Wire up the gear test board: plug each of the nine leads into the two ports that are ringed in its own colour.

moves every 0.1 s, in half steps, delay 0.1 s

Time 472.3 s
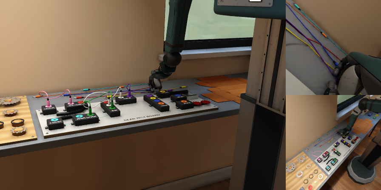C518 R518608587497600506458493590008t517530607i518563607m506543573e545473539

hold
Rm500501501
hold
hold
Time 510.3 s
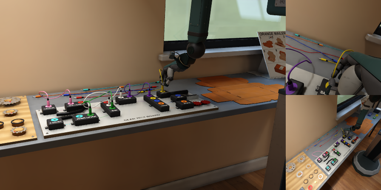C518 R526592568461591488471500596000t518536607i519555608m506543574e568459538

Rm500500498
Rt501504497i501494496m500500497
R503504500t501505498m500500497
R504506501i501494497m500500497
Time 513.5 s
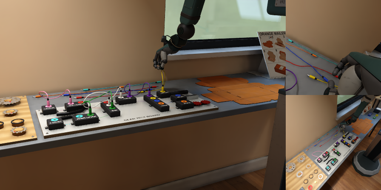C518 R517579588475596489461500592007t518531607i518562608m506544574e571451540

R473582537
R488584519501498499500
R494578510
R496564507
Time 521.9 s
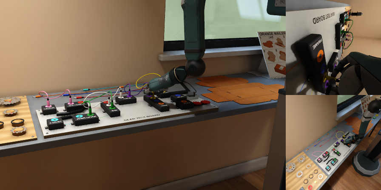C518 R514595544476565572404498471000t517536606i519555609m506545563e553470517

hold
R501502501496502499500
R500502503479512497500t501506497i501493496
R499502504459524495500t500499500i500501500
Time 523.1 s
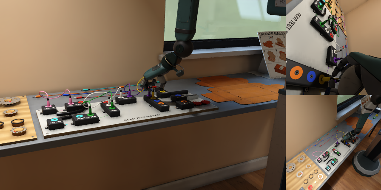C518 R515592544503594534400500509000t517535607i518556608m507543572e555454520

Rt500503500i501495500
Ri500499500
Rt500498500
Rt501502498i501495497
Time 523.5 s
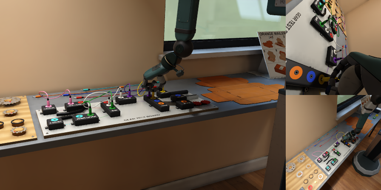C518 R515592544503594534400500509000t518536607i519555609m507544574e555454520

R500504497t500503497i501494497m500500499
R498508496m500500498
R501512496t500504498
R503516497t501505498i501494497m500500498
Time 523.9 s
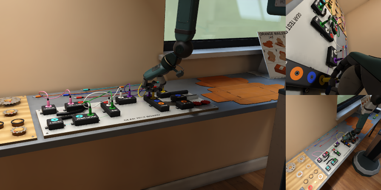C518 R515593544503594534400499509000t517535606i519553607m507544572e555455520

R504518498t501506498
R503520500i501493497m500500498
R504520501t501507497
R506524500
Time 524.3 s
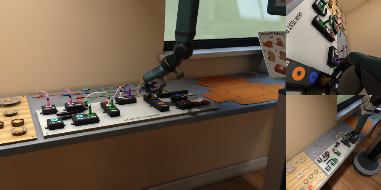C518 R515594544502594535400499509000t517535606i519553607m507544570e555457520

Rt502508497i502492497
R504524498
R503516500
R501510501t501507498i499493498m500500499
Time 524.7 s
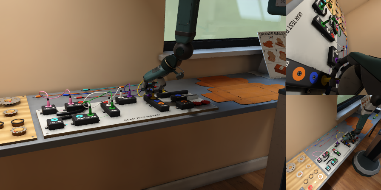C518 R515594544502594534400499509000t517535605i522553607m507544569e555457520

R503506503t502505499i498496499m500500501
R503502503t501501500i497502500m500499503
R503494500t501498500i498507500m500499505
R502484494500498500500t501497501i498508501
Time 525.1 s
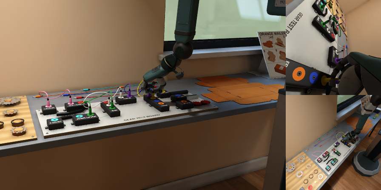C518 R515593544503594534400500509000t517535606i519555607m507543572e555456520

R500484494i499507501m499500503
Ri499503501
hold
hold
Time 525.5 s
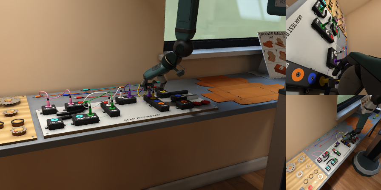C518 R515591543503594534400500508005t518533607i518562608m506543575e555454519

R500474494500498500500t500498500i500501500
R501444490
R503418497500500503500
R509408514502504507500
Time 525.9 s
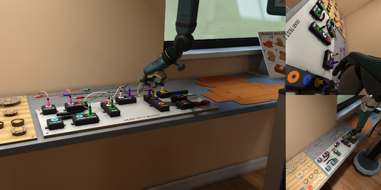C518 R515581542502594535400499508007t518531607i518563608m506543575e556444518

R519424536507512517500
R527450551510516525500
R529482555511516523500
R526502547510514519500
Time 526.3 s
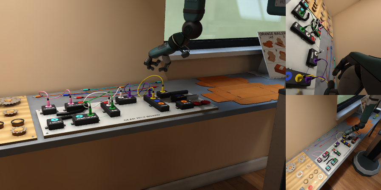C518 R519570551492591541403484517007t517531607i518563608m506543575e561437523

R515508529
R506504511502504504500
hold
hold
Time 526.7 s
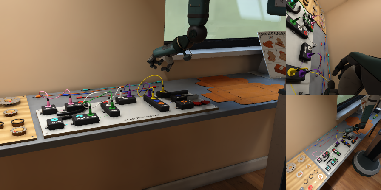C518 R521571554489590543404479520007t518531607i518563608m506543575e561440525

hold
B507500497
B519500490
B533500483
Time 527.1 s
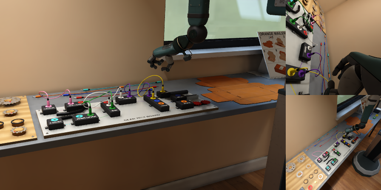C518 R520570555489590543405479522007t517531607i518563608m506543575e559440525

B544499477
R497502500 B554499472
B561498469
B564498467
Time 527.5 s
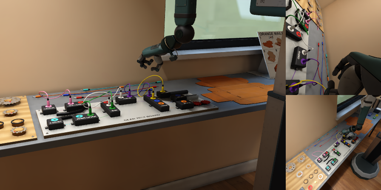C518 R506570555493590544407479529007t518531607i518563608m506543575e543440522

B564498467
B563498468
B557499471
B548499475
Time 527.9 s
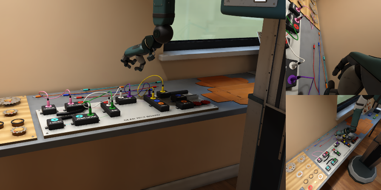C518 R489571556498590544410479538007t518531607i518563608m506543575e524440520

B537499480
B524500486
B511500495
R503498500
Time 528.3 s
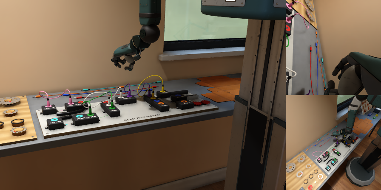C518 R482571557499590544411479541007t518531607i518563608m506543575e516440520

hold
hold
hold
R514502520493510502500 B500500500
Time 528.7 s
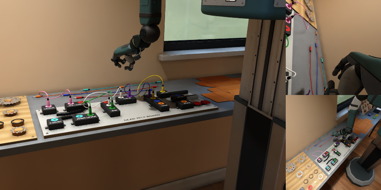C518 R482571557499590544411479541007t518531607i518563608m506543575e515440520

R531504543486522507500
R544506565481532510500
R553510576478538510500
R561510588474544512500
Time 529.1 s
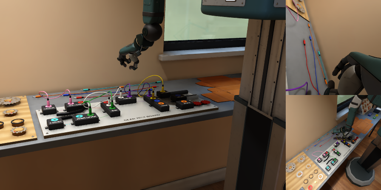C518 R489572567502594534421480558007t518531607i518563608m506543575e520440523

R570512596472548513500
R574516600474550514500
R571526598475548516500
R560548583481540513500
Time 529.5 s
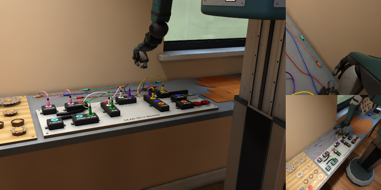C518 R504576588499599512451489587007t518531607i518563608m506543575e534444533

R549568565486530509500
R532576539493516505500
R520574523499508501500
R511562512
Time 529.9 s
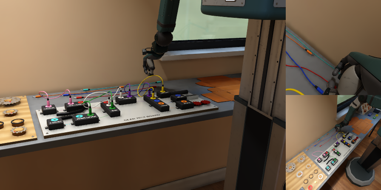C518 R511589597496600505465494593007t518531607i518563608m506543575e538455537

R507550507501502501500
R506528502
hold
hold
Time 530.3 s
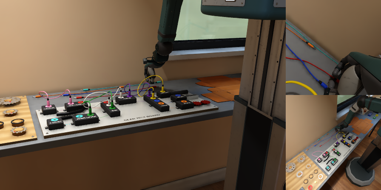C518 R512598599496600506466493594007t518531607i518563608m506543575e539466538

R500500500
R500502500
R500518500501498499500
R499536499500496497500
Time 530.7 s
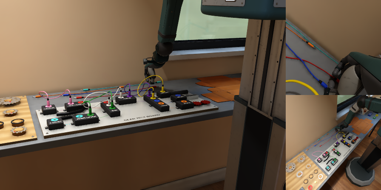C518 R512599599496600506466493594007t518531607i518563608m506543575e540468538

R497544500
R500540500501498499500
R500530500
R500522500t500505500i500494500
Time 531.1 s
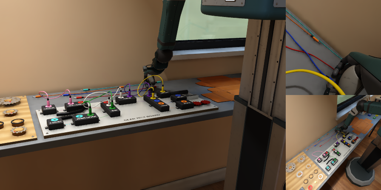C518 R512608599497600506464493593007t518531607i518563608m506543575e540476537

hold
Ri501494499
Ri501494499
Ri501494499
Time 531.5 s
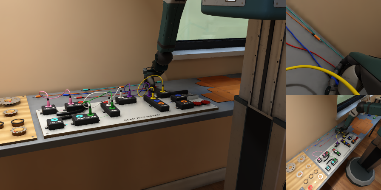C518 R512609599497600507464493593000t517535606i518557608m506543575e540478537

Rt501503497i501494496m500500498
R501504499t501511493i502489492m501500497
Rt502517489i503484488m501500497
R500500500t502516491i502485490m500500497
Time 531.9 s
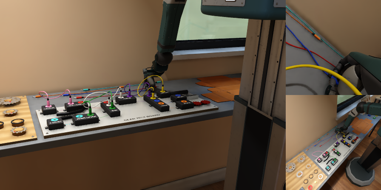C518 R512609599497600507464493593000t517537604i521554607m506543572e540478537

R500492500t503517491i502483490m500500497
R500486500i502483489m500500497
R500482500m500500497
R500476500m500500497
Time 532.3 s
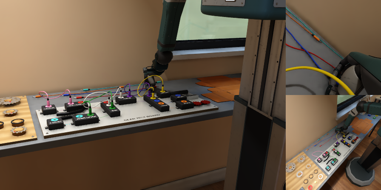C518 R512607599497600507464493593000t517537605i519554608m506543568e540475537

R503460503
R505440510t503517490m500500497
R510422516500502500500
R514410523500504500500
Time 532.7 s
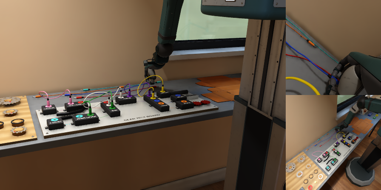C518 R513598600498600507464493593000t517537605i519554608m506543566e540468538

R520404529497506500500m500501498
R524404537497506500500
R537420554500510500500
R554440566500512500500
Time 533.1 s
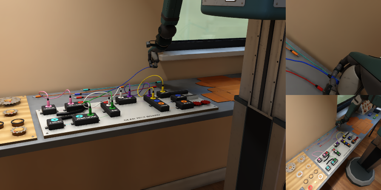C518 R517578607498600506469493595000t517537605i519554608m506544563e543451538

R576466565500516500500
R596484555500518500500
R609496543500520500500
R613498536500520500500
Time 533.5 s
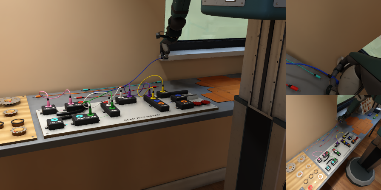C518 R534571619498600507480493598000t517537605i519554608m506544563e552447540

R617498528500520500500
R607498515504524504500
R562500464514530518500
R510500410525534532500
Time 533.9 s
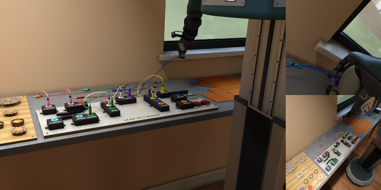C518 R555571624497600509497491600000t517537605i519554608m506544563e564448542

R477500378530534542500
R467500372530532548500
R464504372529528552500
R462504371527524554500
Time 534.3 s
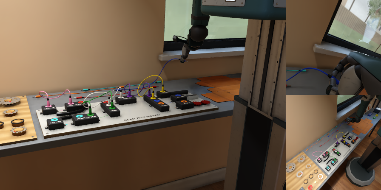C518 R550571597468588535529474592000t517537605i519554608m506544563e562446542

R461506375526518555500
R461508381525514554500
R465518394521508548500
R472526411515504540500
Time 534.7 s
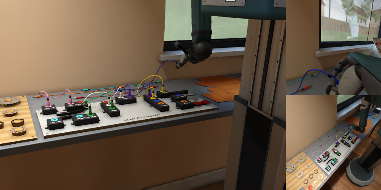C518 R543571576447567551548474584000t517537605i519554608m506544563e558457543

R478536438510500525500
R485540460507498514500
R492528482
hold
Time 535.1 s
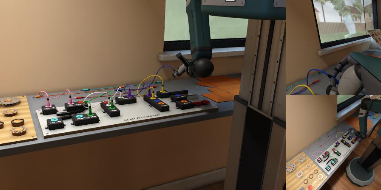C518 R539578565437554556552476582000t517537605i519554608m506544563e554474541

R499500499t504517490m500501499
hold
hold
hold
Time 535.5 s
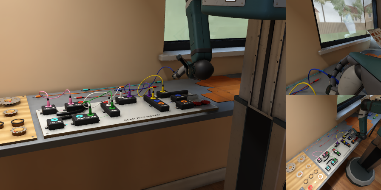C518 R539578565437554556552476582000t517537605i519554608m506545562e553476541

hold
R501510493499504513500
R503520484499508528500
R504528477500510540500
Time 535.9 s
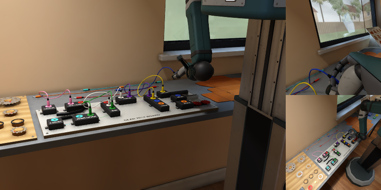C518 R539579564435550556555480581000t518537605i519554608m506545562e553477541

R506530476500512545500
R506532476501510544500
R506532478501508538500
R503534484499506528500
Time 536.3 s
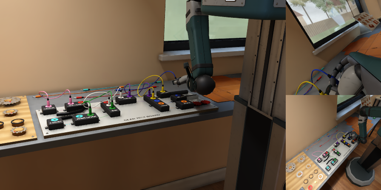C518 R540586558426526562564500577000t518537605i519554608m506545562e554493537

R502534491500502516500
R501524496500502506500
hold
hold
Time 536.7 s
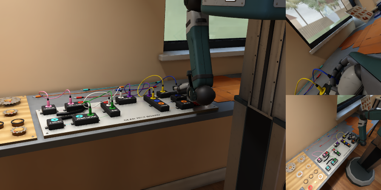C518 R540590557425520563565505576000t518537605i519554608m506545562e554499534

hold
hold
hold
R500506500
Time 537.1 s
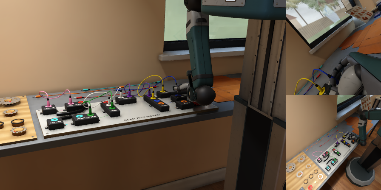C518 R540590557425521563565505576000t518537605i519554608m506545562e554499534

R501512499
R501512499
R501508499
R500506500
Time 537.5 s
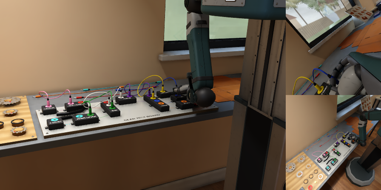C518 R540592557425521563565505576000t518537605i519554608m506545562e554501533

R501504499
R501502496
R502502494
R503502500t505517491i504483487
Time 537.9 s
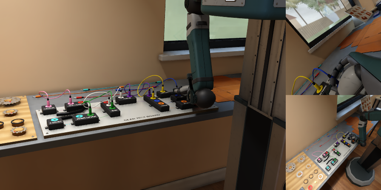C518 R541593557425521563565505575000t518537605i519554608m506545562e554501533

R503502503
R506504500500502500500
R505504494
R506504490495500493500
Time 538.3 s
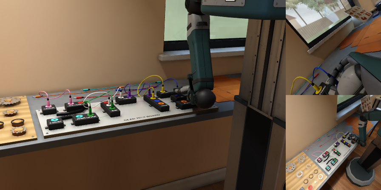C518 R541593557426520564566505575000t520537606i519554608m506545562e555502533

R505504488491500489500
R505504488488498487500
R502504489485498487500
R499504492483496483500
